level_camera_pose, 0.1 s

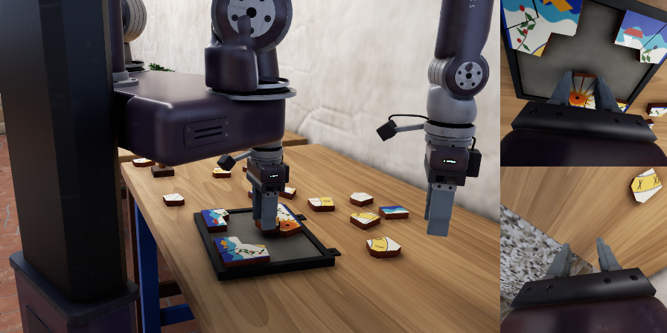R 289 287 673, -1 100 0, 28 0 96, 48. L 32 384 900, -1 100 0, -32 0 95, 44. Base. Camera 431, 0 29 96, 100 -1 0
R572572418499600500528500596048 L508596475499600500468500595044 B500500500

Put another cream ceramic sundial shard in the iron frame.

L508597475499600500469500595031
